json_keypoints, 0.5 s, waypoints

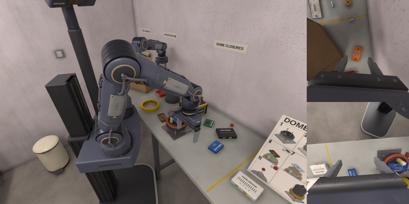R 406 -186 1031, -1 -1 -100, -43 90 0, 100. L 404 692 1029, -4 18 -98, 98 19 0, 62. Base. Camera 233 -689 1548, 4 84 -54, 99 -9 -7
{"right": {"points": [407.6, -184.6, 1151.1, 431.9, -240.0, 1031.3, 379.9, -131.5, 1031.0]}, "left": {"points": [408.4, 670.5, 1146.6, 444.1, 699.7, 1028.5, 364.0, 683.9, 1028.6]}, "base": [0.0, 0.0, 0.000]}

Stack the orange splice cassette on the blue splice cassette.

{"right": {"points": [407.6, -184.8, 1151.2, 431.9, -240.1, 1031.3, 380.0, -131.6, 1031.1]}, "left": {"points": [403.7, 680.9, 1025.9, 444.3, 706.3, 908.6, 362.7, 705.8, 908.6]}}
